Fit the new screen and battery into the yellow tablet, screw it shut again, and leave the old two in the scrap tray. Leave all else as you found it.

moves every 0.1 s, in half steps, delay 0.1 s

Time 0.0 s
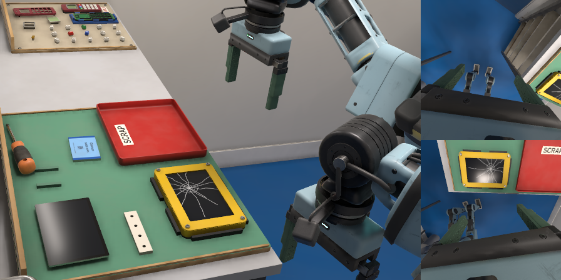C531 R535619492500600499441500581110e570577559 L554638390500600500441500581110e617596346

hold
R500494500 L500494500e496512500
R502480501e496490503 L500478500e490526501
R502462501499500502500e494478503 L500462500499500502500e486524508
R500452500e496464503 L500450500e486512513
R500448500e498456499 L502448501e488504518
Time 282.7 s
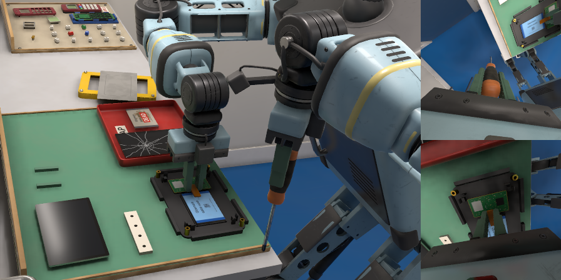C531 R513671483501600500594499535013e485613556 L541618424499600500533500594029e589580365

R502528501
R502532501
hold
hold
hold
R502532501501500498513
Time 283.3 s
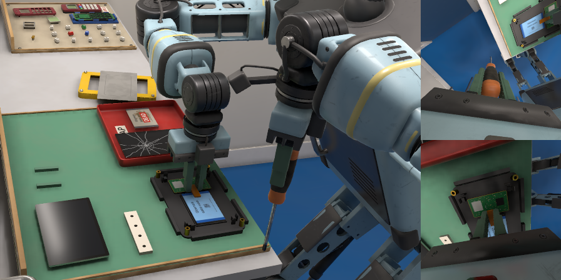C531 R513672483500600500594500535013e485613556 L541618424499600500533500594029e589580365

hold
hold
hold
R496524500
R494510499
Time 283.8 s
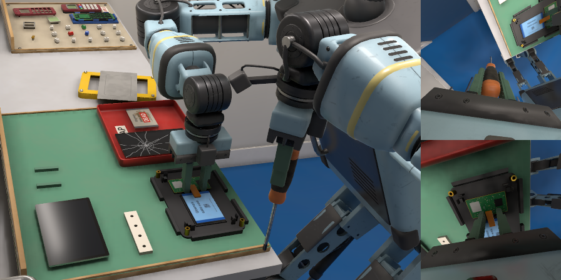C531 R514672484500600500594500535025e486614556 L541618424499600500533500594029e589580365

R494498499
R494490499
R498488499
hold
hold
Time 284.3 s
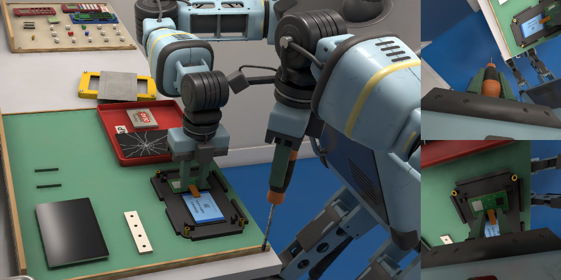C531 R513670483501600500594499535026e485613556 L541618424499600500533500594029e589580365

R500500500
hold
R500500500500500500474
hold
hold
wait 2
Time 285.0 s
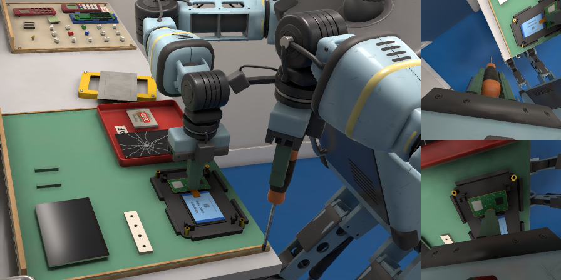C531 R513670483501600500594499535000e485613556 L541618424499600500533500594029e589580365

R500502500
R500504500
R500508500
R500510500
R500510500
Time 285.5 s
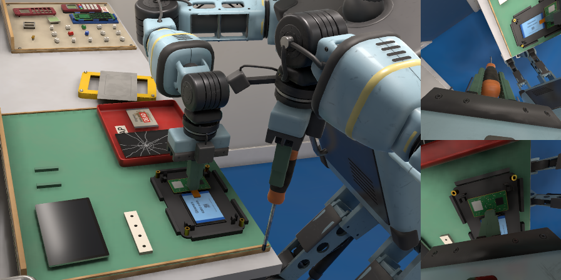C531 R513671483501600500594499535000e485613556 L541618424499600500533500594029e589580365

hold
hold
R500504500500500500500
R500498500
R500496500
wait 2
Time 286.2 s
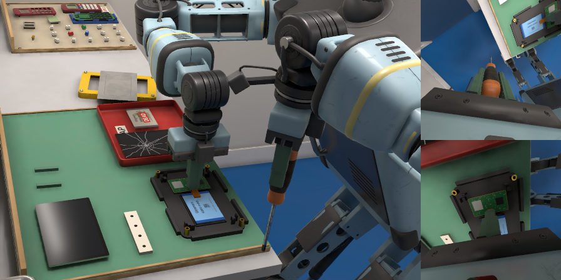C531 R513670483501600500594499535000e485613556 L541618424499600500533500594029e589580365

hold
R500492500500500500526
R500480500
R500466500
R501464498
R503484490
